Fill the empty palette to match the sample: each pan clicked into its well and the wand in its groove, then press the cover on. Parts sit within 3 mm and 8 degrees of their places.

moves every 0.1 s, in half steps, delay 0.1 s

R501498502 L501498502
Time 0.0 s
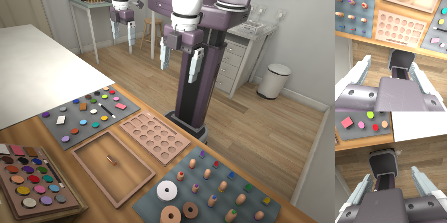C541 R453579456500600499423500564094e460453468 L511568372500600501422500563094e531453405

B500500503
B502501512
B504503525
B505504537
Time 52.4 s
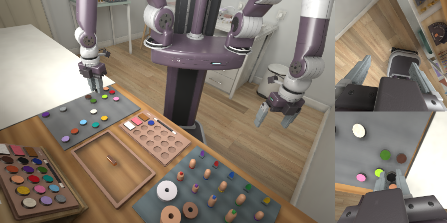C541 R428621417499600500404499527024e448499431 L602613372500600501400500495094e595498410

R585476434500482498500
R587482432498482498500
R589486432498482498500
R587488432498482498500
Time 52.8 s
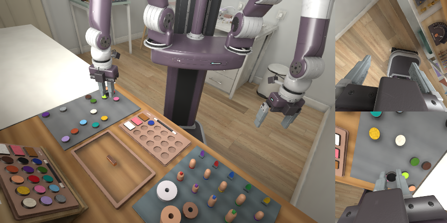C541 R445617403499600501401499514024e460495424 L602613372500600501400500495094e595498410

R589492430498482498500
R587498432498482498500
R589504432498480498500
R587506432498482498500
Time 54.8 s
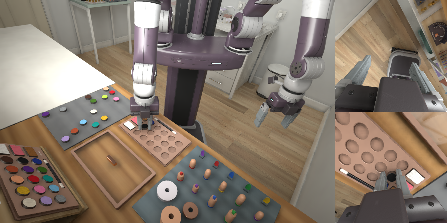C541 R486627371500600500401500484024e488506400 L602613372500600501400500495094e595498410

R500510502
hold
hold
hold
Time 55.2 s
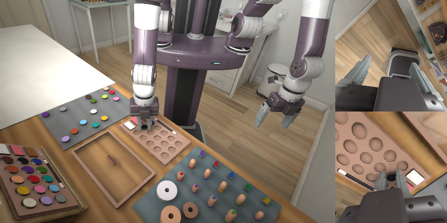C541 R486628371500600500401500484024e487507400 L602613372500600501400500495094e595498410

R502502500498500500514
R502498500500500500511
R500496502
R500494502
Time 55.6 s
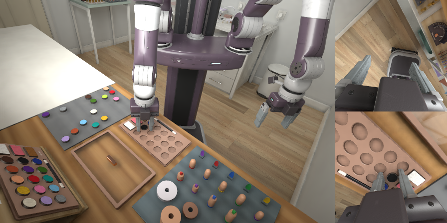C541 R486628371500600500401500484035e488507399 L602613372500600501400500495094e595498410

R500488502
R497478504498498500500
R486468510498496500500
R472462519500494500500
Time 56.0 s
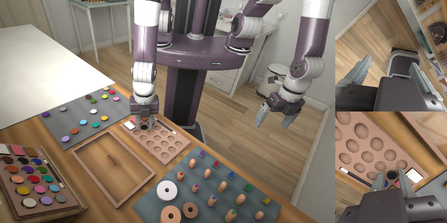C541 R485625371500600500402500483035e487506401 L602613372500600501400500495094e595498410

R445462535500490500500
R422468549500488500500
R408474559500486500500
R406478561502486500500
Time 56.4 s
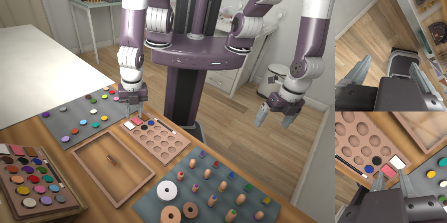C541 R473618379500600499403500476035e481499408 L602613372500600501400500495094e595498410

R404484560502486500500
R404488558502488502500
R406494561502488502500
R404496560502488502500
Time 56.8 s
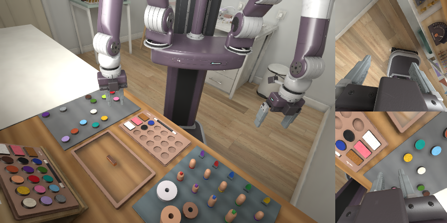C541 R453615391501600499406500466035e469495416 L602613372500600501400500495094e595498410

R404500560500486502500
R406504561500486502500
R406510561502488502500
R408514559502488502500
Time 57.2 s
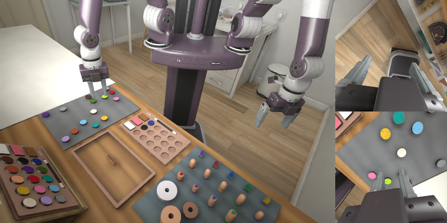C541 R433616403501600499410500457035e457496424 L602613372500600501400500495094e595498410

R425518548502488502500
R445520535502490502500
R472514519
R490504508
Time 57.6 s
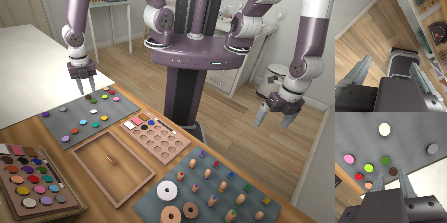C541 R419620411501600500413501451035e446500429 L602613372500600501400500495094e595498410

hold
hold
R502518502
R500538502
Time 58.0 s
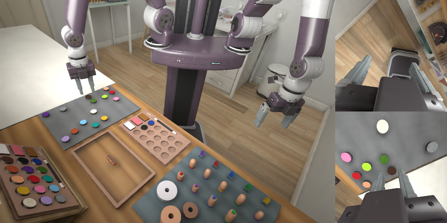C541 R419620412500600500413500451035e445501430 L602613372500600501400500495094e595498410

R500538502
R500524500
R502510502
R504502503
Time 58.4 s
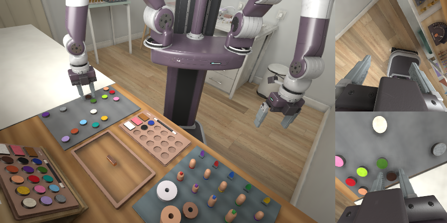C541 R418627412500600500413500451035e442506427 L602613372500600501400500495094e595498410

hold
hold
R502498502500500500465
hold
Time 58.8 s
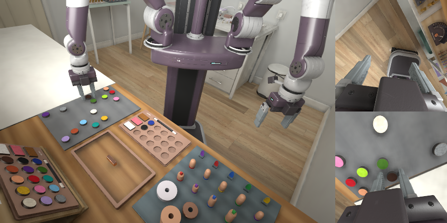C541 R419627412500600500413500451035e442506427 L602613372500600501400500495094e595498410

hold
hold
R500496500
R500488500
R502478500
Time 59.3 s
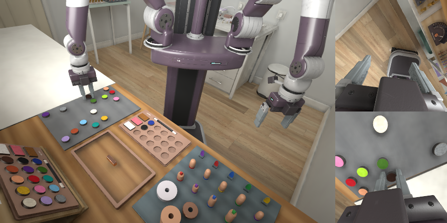C541 R419627412500600500413500451024e442506427 L602613372500600501400500495094e595498410

R514468492500502500500
R528464481500506500500
R551466462500510500500
R573470446500512500500
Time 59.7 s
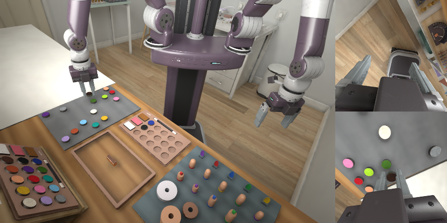C541 R422621409500600500412500453024e446502427 L602613372500600501400500495094e595498410

R584474436498514500500
R587480434498514498500
R587486434498512498500
R589490434498512498500
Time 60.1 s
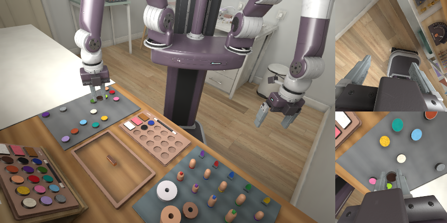C541 R439616395499600500407499462024e458497421 L602613372500600501400500495094e595498410

R587494434498514498500
R587496432498514498500
R587502432498512498500
R589506434498512498500
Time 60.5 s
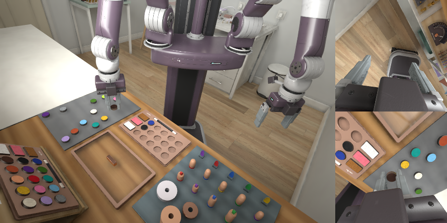C541 R457615382499600500404499471024e470497413 L602613372500600501400500495094e595498410

R589510432498514498500
R585514434498514498500
R568518447498512500500
R549520462498510500500
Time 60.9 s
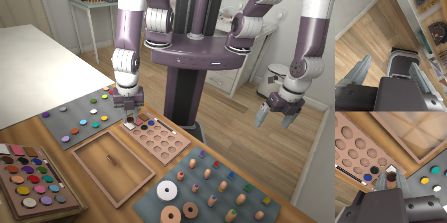C541 R475618368499600500402499480024e480501405 L602613372500600501400500495094e595498410

R526512480
R509504494
hold
hold
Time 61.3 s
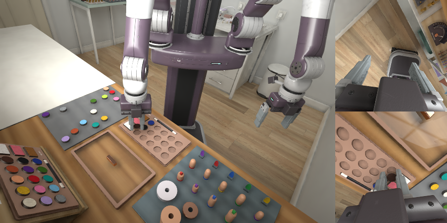C541 R480620364500600500401499483024e484504401 L602613372500600501400500495094e595498410

hold
hold
hold
R498498502
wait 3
